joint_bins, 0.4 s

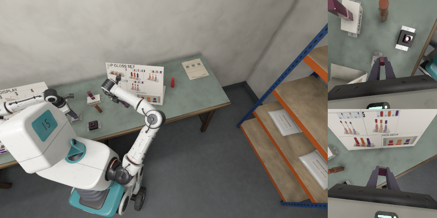R joints 124 22 -96 94 -70 92 -103, 461 -71 966, 20 -3 -98, -11 -99 0, 25. L joints -22 117 36 128 117 -84 13, 327 297 877, 0 1 -100, -61 -80 -1, 15. Torso joints 199. Base. Camera -3 -486 1836, 48 16 -86, 25 -97 -4

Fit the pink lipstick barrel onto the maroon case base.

128 128 128 128 128 128 128 0 107 186 176 129 165 151 116 0 128 128 128 128
